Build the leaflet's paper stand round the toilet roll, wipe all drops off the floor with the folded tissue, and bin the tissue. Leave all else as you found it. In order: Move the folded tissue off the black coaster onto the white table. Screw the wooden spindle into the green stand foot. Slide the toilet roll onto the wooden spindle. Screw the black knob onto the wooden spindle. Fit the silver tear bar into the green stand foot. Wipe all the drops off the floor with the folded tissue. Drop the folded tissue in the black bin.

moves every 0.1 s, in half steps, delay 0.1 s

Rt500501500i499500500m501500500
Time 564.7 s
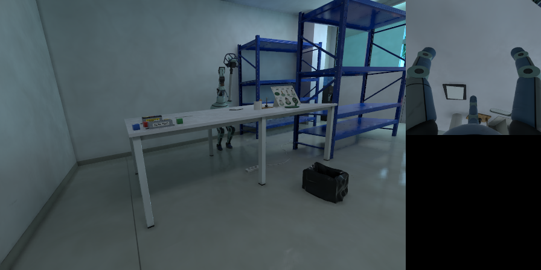C513 R570502889500600499593500535142t500418647i571541647m429541647e579399966

R509504489500504500500t500512500i490494500m510494500
R522512474500510500500
R538522456500518500500t500510499i491495499m509495499
R551530438500524500500t500507499i491495499m509495499
R564536422500530500500t500506500i490495500m510495500
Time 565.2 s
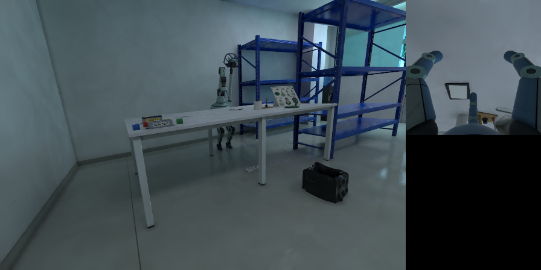C513 R578507880499600500597501524118t500433646i558533647m442533647e580404957

R570540414500534500500t500505500i490494500m510494500
R571542413499534499500t500506500i489494500m511494500
R567540417499532499500t500507500i490494500m510494500
R558532428499528499500t500508500i490494500m510494500
R550528442499524499500t500509500i490494500m510494500
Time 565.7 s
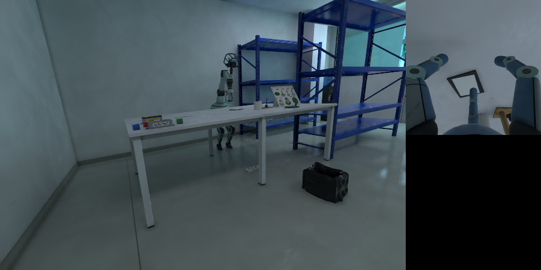C513 R596517858499600501600501494087t500443647i542524647m458524647e586419937

R536520457497518500500t500509500i490494500m510494500
R525514468497512500500t500509500i491495500m509495500
R515508481499506499500t500511500i496497500m504497500
R506504492t500512500i497498500m503498500
Rt500501500i498499500m502499500
